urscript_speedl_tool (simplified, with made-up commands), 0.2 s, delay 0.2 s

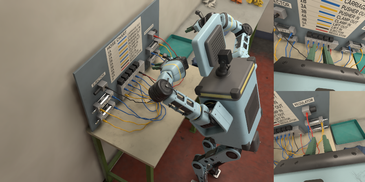R 316 1077 1632, -66 63 40, 52 0 85, 22. L 58 1103 1269, -74 48 48, 53 -2 85, 22. Base. Camera 1489, -4 72 69, 100 6 0

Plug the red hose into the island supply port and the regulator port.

right: speedl(in_tool([0.002, 0.000, -0.001, 0.00, 0.00, 0.00]), a=5)
right: rq_move(204)
left: speedl(in_tool([-0.001, 0.001, -0.002, 0.00, 0.00, 0.00]), a=5)
left: rq_move(204)
set_base([0.000, 0.000, 0.00])
